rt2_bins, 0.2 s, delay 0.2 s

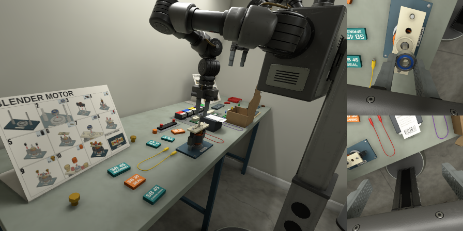R 375 -95 416, 0 0 -100, 0 -100 0, 110. L 349 185 187, 0 0 -100, -98 -18 0, 29. Base. Camera -152 878 447, 66 -68 -32, -68 -72 11

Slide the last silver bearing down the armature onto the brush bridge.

0 128 128 128 128 128 128 0 128 128 128 128 129 128 255 128 128 128
